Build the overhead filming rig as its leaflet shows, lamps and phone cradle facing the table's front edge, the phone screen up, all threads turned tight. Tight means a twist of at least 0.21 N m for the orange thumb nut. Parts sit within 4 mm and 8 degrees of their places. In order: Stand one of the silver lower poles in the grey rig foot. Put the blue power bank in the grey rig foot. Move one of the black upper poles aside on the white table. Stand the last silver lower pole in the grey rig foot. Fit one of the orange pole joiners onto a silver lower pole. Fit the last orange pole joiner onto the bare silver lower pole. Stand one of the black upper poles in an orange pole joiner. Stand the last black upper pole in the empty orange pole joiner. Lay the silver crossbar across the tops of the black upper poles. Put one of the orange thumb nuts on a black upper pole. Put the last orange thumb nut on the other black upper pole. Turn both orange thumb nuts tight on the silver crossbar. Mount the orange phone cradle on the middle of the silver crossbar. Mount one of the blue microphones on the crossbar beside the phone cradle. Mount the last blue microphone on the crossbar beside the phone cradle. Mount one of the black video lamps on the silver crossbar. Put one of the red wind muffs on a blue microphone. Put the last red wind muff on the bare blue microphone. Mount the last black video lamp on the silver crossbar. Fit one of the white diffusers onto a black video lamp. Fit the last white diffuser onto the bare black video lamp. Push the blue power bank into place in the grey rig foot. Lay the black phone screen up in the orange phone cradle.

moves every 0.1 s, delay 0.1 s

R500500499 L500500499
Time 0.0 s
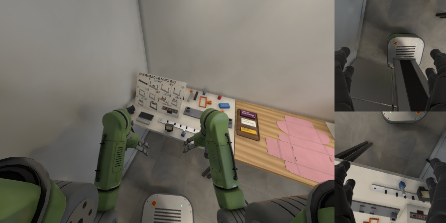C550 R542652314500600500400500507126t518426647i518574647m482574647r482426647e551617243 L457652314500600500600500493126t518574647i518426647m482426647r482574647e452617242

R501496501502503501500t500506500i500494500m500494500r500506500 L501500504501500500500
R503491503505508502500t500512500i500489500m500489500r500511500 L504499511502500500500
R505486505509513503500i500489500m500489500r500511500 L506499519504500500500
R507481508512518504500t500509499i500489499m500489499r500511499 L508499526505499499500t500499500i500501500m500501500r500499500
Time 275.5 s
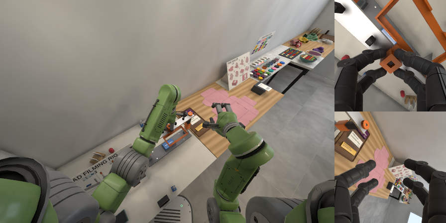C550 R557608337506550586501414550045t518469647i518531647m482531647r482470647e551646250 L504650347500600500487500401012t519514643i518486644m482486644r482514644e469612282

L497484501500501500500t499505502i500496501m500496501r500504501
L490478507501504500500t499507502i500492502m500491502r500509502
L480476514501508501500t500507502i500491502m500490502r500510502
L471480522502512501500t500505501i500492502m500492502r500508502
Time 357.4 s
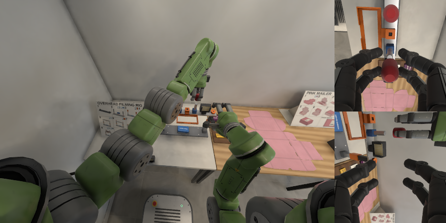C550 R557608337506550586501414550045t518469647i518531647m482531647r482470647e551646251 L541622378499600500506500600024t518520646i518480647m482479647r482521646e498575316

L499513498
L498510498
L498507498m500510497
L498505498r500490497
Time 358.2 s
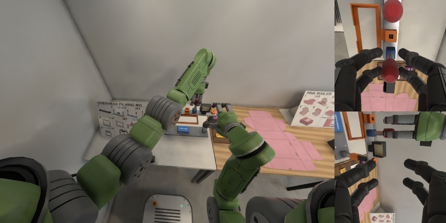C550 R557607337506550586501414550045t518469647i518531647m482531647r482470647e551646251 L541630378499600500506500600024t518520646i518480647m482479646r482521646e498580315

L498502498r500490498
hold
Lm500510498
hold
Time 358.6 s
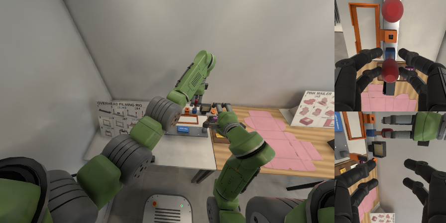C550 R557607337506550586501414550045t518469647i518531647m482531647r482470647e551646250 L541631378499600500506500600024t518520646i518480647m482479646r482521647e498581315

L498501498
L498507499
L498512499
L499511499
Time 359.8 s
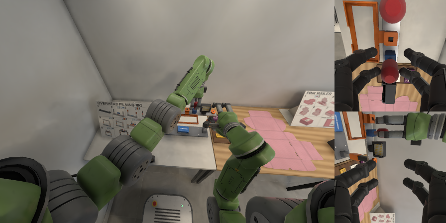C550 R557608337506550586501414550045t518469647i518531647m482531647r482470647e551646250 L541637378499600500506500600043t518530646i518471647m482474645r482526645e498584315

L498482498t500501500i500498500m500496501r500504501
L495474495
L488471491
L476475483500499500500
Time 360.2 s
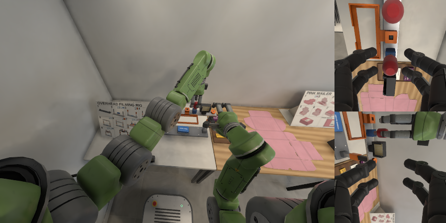C550 R557608337506550586501414550045t518469647i518531647m482531647r482470647e551646250 L540628377499600500506500600045t518530646i518469647m482470647r482530647e496580314

L466482476500498500500
L460488472
L458494470499498500500
L459503471
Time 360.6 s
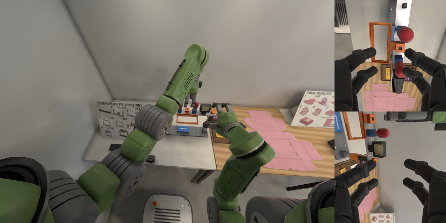C550 R557607337506550586501414550045t518469647i518531647m482531647r482470647e551646251 L526621368500600502504498600045t518531646i518469647m482469647r482531647e485585303

L462513473499498501500
L465525475
L467533477499498501500
L468539478498498501500
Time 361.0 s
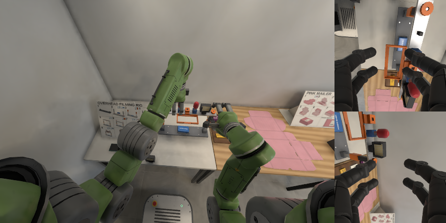C550 R557607337506550586501414550045t518469647i518531647m482531647r482470647e551646251 L511628357500600502501498600045t518531646i518469647m482469647r482531647e474595291

L469541478499498501500
L470541479
L470541478499498500500
L469541478499498500500
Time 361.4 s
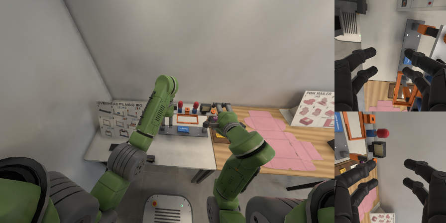C550 R557607337506550586501414550045t518469647i518531647m482531647r482470647e551646251 L498646348500600501498499600045t518531646i518469647m482469647r482531647e466609280

L469541479499498501500
L470541479500498501500
L471541479500498500500
L471541478500498500500
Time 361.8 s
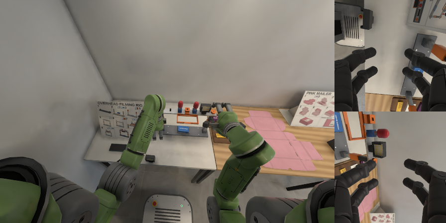C550 R557607337506550586501414550045t518469647i518531647m482531647r482470647e551646251 L485664340500600501495499600045t518531646i518469647m482469647r482531647e458621267

L470540479500498500500
L470540479500498500500
L471539479500498500500
L475534481
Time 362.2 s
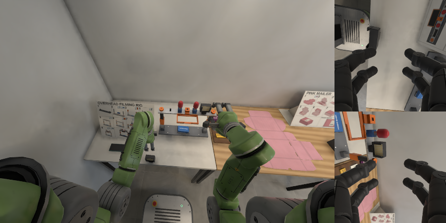C550 R557607337506550586501414550045t518469647i518531647m482531647r482470647e551646251 L472681331501600500492500600045t518531646i518469647m482469647r482531647e453630255

L480528485500499501500
L486519490
L492511493500499500500
L497505497
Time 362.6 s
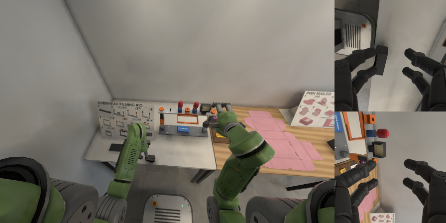C550 R557607338506550586501414550045t518469647i518531647m482531647r482470647e551646251 L464692326500600500491500600045t518531646i518469647m482469647r482531647e452633249

hold
L500499499
hold
L500499499500501500500
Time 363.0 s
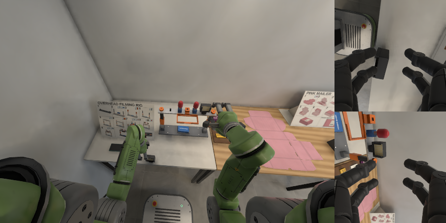C550 R557607338506550586501414550045t518469647i518531647m482531647r482470647e551646251 L463693325501600500490500600045t518531646i518469647m482469647r482531647e452633249

L505500496500505500500
L510500493500509500500
L514499491500511500500
L514499491500512500500
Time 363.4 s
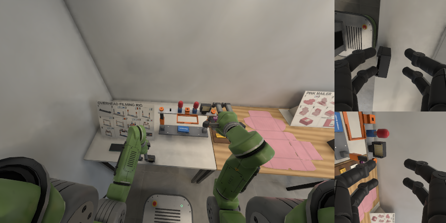C550 R557607338506550586501414550045t518469647i518531647m482531647r482470647e551646251 L466693323500600500499500600045t518531646i518469647m482469647r482531647e452633247

L511499493500510500500
L506500495500506500500
L503500497
L501500499
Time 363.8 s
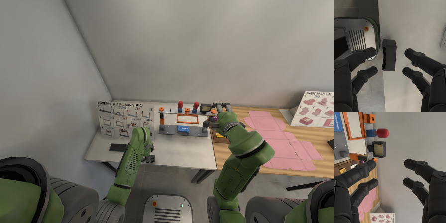C550 R557607338506550586501414550045t518469647i518531647m482531647r482470647e551646251 L470693321500600500512500599045t518531646i518469647m482469647r482531647e451632246

hold
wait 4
L501500500
hold
hold
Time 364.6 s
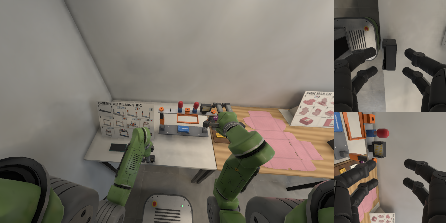C550 R557607338506550586501414550045t518469647i518531647m482531647r482470647e551646251 L471693321500600500512500599045t518531646i518469647m482469647r482531647e451632247

hold
L500506499
L500514499
L501517499
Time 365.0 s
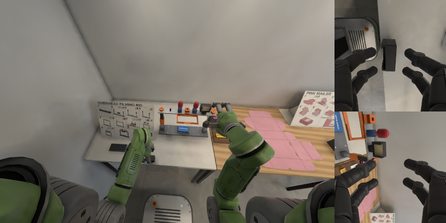C550 R557607338506550586501414550045t518469647i518531647m482531647r482470647e551646251 L471696321500600500512500599045t518531646i518469647m482469647r482531647e451633247

L500517500
L500517499
L500515499
L500509499
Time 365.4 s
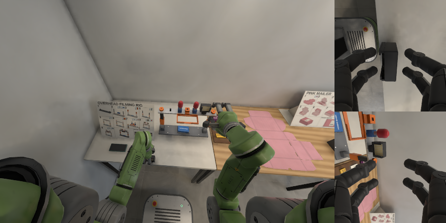C550 R557607338506550586501414550045t518469647i518531647m482531647r482470647e551646251 L471704321500600500512500599045t518531646i518469647m482469647r482531647e452636247

L500503499
hold
Lt500498500i500503500m500503500r500497500
Lt500492500i500509500m500509500r500492500
Lt500488500i500512500m500512500r500488500
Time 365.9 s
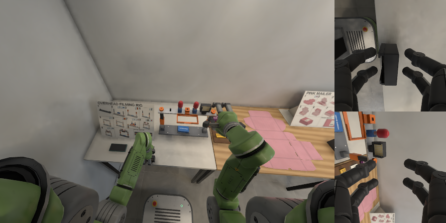C550 R557607338506550586501414550045t518469647i518531647m482531647r482470647e551646251 L471704321500600500512500599044t518530646i518470647m482471647r482530647e451636247

Lt500488500i500513500m500512500r500488500
Lt500498500i500505499m500504499r500496499
Lt500491496i500517493m500514494r500486494
Lt500481491i500530485m500525487r500474487
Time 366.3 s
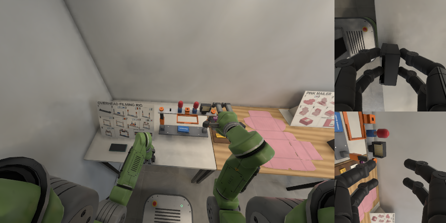C550 R557607338506550586501414550045t518469647i518531647m482531647r482470647e551646251 L471704321500600500512500599027t518521647i518478648m482482647r482519647e452636247

Lt500474488i500536481m500531483r500468483
L500498499m500528485
L500492499r500470485
L500485499m500527486
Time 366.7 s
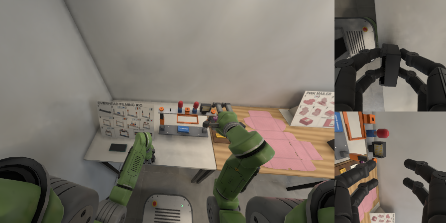C550 R557607338506550586501414550045t518469647i518531647m482531647r482470647e551646251 L471704321500600500512500599024t518520646i518480646m482486644r482517645e451636247

L500482499
L500483499
L500489499
hold
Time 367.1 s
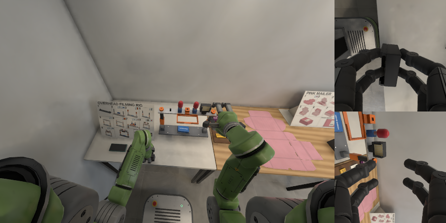C550 R557607338506550586501414550045t518469647i518531647m482531647r482470647e551646251 L471697321500600500512500599024t518520646i518480646m482486644r482517645e451634246

hold
hold
L503489507
L507478515
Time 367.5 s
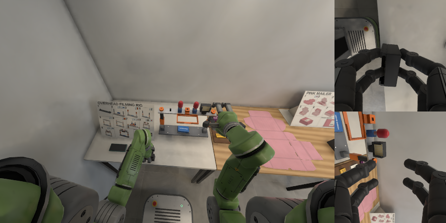C550 R557607338506550586501414550045t518469647i518531647m482531647r482470647e551646251 L472695322500600500512500599024t518520646i518480646m482486644r482517645e452634248

L511467522501499501500
L514460527501498501500
L515456530500498500500
L515455530500498500500
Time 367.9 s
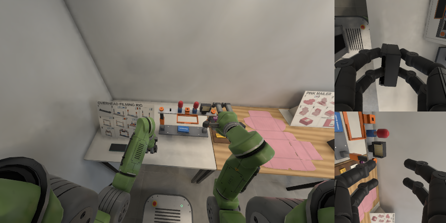C550 R557607338506550586501414550045t518469647i518531647m482531647r482470647e551646251 L477679333499600501509499600024t518520646i518480646m482486644r482517645e455629260

L515455530
L515456530500498500500
L515455530501498500500
L515455529501498500500
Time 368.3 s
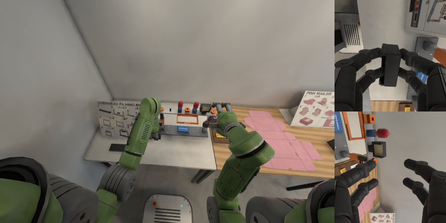C550 R557607337506550586501414550045t518469647i518531647m482531647r482470647e551646251 L483663345499600501507499600024t518520646i518480646m482486644r482517645e459621272

L515455529501498500500
L515456530
L516459531501498500500
L518462531e515464534
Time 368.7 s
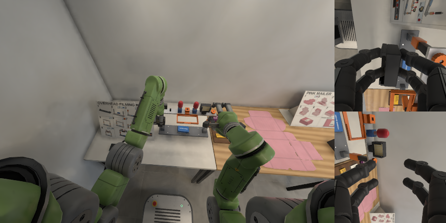C550 R557607337506550586501413550045t518469647i518531647m482531647r482470647e551646251 L491642360499600501504499600024t518520646i518480646m482486644r482517645e467604290

Re500500500 L521469533501498500500e516464534
L523476534501498500500e518472535
L523485532501498500500
L521491527
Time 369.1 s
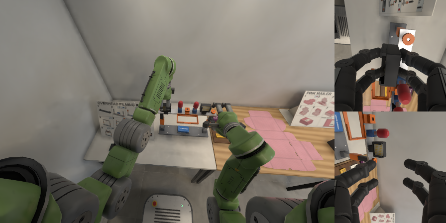C550 R557607337506550586501414550045t518469647i518531647m482531647r482470647e551646251 L500631375498600501501499600024t518520646i518480646m482486644r482517645e474591305

L515497518
L509498510
L503499504
hold
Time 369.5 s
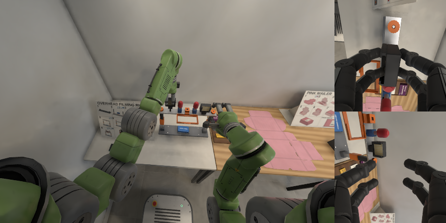C550 R557607337506550586501414550045t518469647i518531647m482531647r482470647e551646250 L505630380498600501501499600024t518520646i518480646m482486644r482517645e477588310

L499500499501499500500
Lt500475488i500536481m500526487r500471486
hold
hold
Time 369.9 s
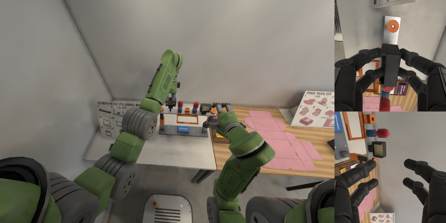C550 R557607337506550586501414550045t518469647i518531647m482531647r482470647e551646251 L505631381498600502500498600024t518520646i518480646m482485644r482517645e478589311

L499503499
L498506499
L498507500
L499507500
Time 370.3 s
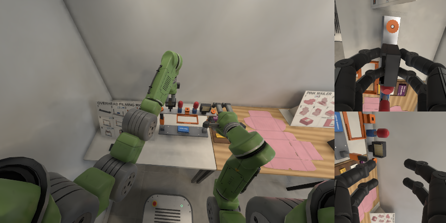C550 R557607337506550586501414550045t518469647i518531647m482531647r482470647e551646251 L505633381498600502500498600024t518520646i518480646m482485644r482517645e477590311

L499506500
L499507499
L499506499
L499505498
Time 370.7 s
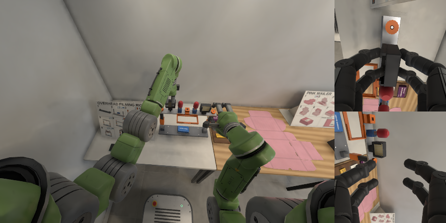C550 R557607337506550586501414550045t518469647i518531647m482531647r482470647e551646251 L505636381498600502500498600024t518520646i518480646m482485644r482517645e477592311

L499503499
hold
hold
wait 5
L499502498
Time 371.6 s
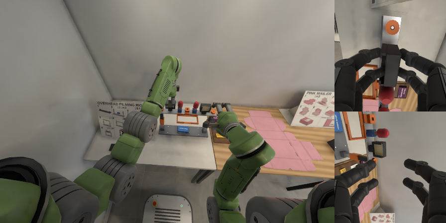C550 R557607337506550586501414550045t518469647i518531647m482531647r482470647e551646251 L505637381498600502500498600024t518520646i518480646m482485644r482517645e477593311

L499506498
L499509499
L499508499t500481491i500528487m500520492r500478491
L499504499t500493498i500510497m500507498r500492498
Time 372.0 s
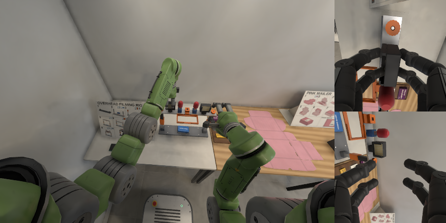C550 R557607337506550586501414550045t518469647i518531647m482531647r482470647e551646251 L505640381498600502500498600024t518520646i518480646m482485644r482517645e477595310

Lt500501500i500499500m500499500r500501500
Lt500501500i500499500r500501500
Lt500502500i500499500m500499500r500502500
Lt500502500i500499500m500498500r500502500
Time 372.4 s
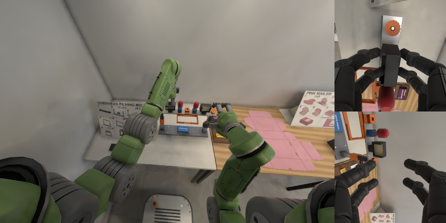C550 R557607337506550586501414550045t518469647i518531647m482531647r482470647e551646251 L505641381498600502500498600029t518522646i518477646m482483645r482520645e477596311

L499500499t500503500i500497500m500497500r500503500
Lm500497500
Lt500501500m500497500r500502500
Lt500501500m500495501r500503500
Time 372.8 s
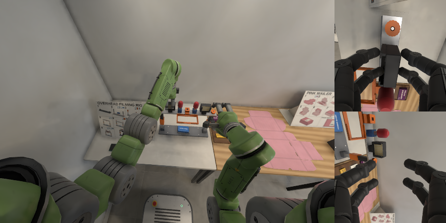C550 R557607337506550586501414550045t518469647i518531647m482531647r482470647e551646251 L505641381498600502500498600034t518525646i518475646m482480645r482522645e477596310

L499498498i500499500m500495501r500503501
L499492498t500501500m500495501r500503501
L499484499m500497501
L497477499500501499500t500501500m500498501
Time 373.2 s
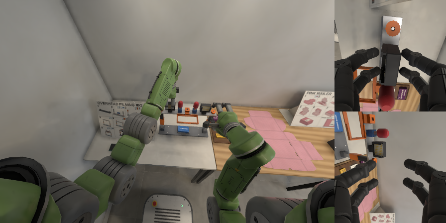C550 R557607337506550586501414550045t518469647i518531647m482531647r482470647e551646251 L505638381498600502500498600036t518526646i518474646m482475646r482525646e477594310

L492476499500502499500t500498500i500502500m500501501r500498500
L479482501500506500500t500496500i500505500m500504500r500495500
L466492502500509500500
L456501503500511499500t500496500i500505500m500505500r500495500
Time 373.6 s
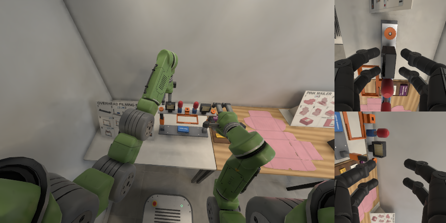C550 R557607337506550586501414550045t518469647i518531647m482531647r482470647e551646251 L496631382499600502508498600029t518523646i518477646m482477646r482522646e472590310

L453506504500512499500t500496500i500505500m500504500r500495500
L452509504500513499500t500496500i500505500m500504500
L454511503500513500500t501500500i500501500m500501500r500499500
L461510502500511500500t500494498i500510497m500510497r500490497
